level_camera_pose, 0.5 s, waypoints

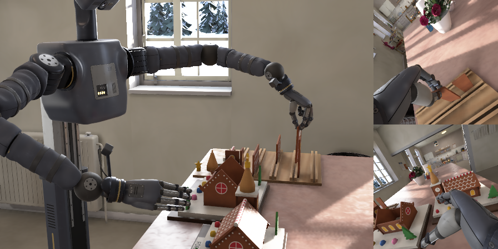R -53 456 1210, 57 44 69, 81 -20 -55, 96, tips 15 -12 123, 21 106 124, 4 106 125, -13 107 122, -28 104 102. L 413 394 1728, -1 100 1, -93 -1 36, 1, tips 15 -38 124, 25 -53 126, 7 -56 125, -10 -41 62, -21 -39 56. Base. Camera 1480, 0 22 98, 100 2 0
R487614553557544569581480445096t500500500i500500500m500500500r500500500l500500500 L603599682499600501407499536001t500500500i500500500m500500500r500500500l500500500 B500500500

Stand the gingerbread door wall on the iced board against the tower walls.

L584581687500599510447491585000t502483494i497510496m499508496r500500495l500499496
